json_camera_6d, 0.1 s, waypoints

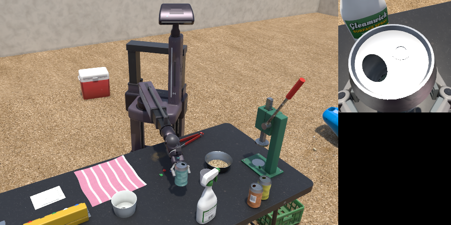R 63 307 1565, 24 80 -55, -96 12 -24, 64. Camera 1160, 1 -87 -48
{"arm": {"position": [0.063, 0.307, 1.565], "rotation": [0.123, -0.592, -0.796, -0.962, 0.125, -0.242], "gripper": 0.064}}

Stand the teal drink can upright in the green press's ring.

{"arm": {"position": [0.063, 0.296, 1.559], "rotation": [0.131, -0.576, -0.807, -0.962, 0.121, -0.243], "gripper": 0.061}}
